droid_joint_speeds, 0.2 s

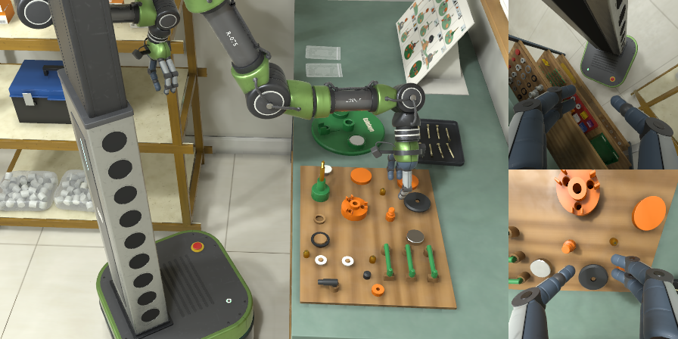R joints 20 17 70 -39 -89 -86, 509 -451 938, 0 2 -100, 38 92 1, 52, tips 0 -35 145, 12 34 146, -12 34 147. L joints -5 -48 128 -15 -95 -75, 118 190 962, -10 -39 -91, -24 90 -36, 50, tips 0 34 145, 12 -33 146, -12 -33 146. Torso joints 825. Base. Camera -351 -1330 2118, 33 64 -69, 89 -46 -1

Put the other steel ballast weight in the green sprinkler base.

[0.45, 0.18, -0.24, -0.01, 0.28, -0.19, 0.59, 0.000, 0.000, 0.000, 0.000, 0.000, 0.000, 0.000, 0.000, 0.000, 0.00, 0.00, 0.00, 0.00, 0.00, 0.00, 0.60, 0.000, 0.000, 0.000, 0.000, 0.000, 0.000, 0.000, 0.000, 0.000, 0.000, 0.000, 0.000, 0.00]
